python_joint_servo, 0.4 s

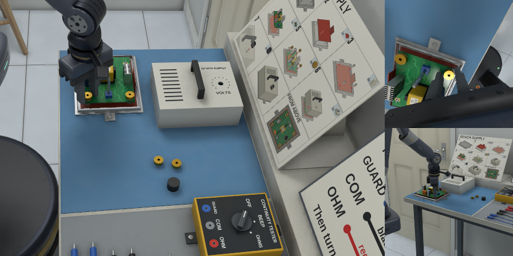R joints 6 26 105 0 48 -150, 424 -41 36, 0 0 -100, -59 -80 0, 26. Torso joints 460. Base. Camera 654 -847 886, 1 67 -74, 98 12 13
arm.servo_j([0.112, 0.451, 1.840, -0.004, 0.846, -2.616])
arm.gripper.move(0.026)
torso.move(0.460)
base.move(0.000, 0.000, 0.000)

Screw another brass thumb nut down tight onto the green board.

arm.servo_j([0.112, 0.452, 1.839, -0.003, 0.845, -2.919])
arm.gripper.move(0.000)
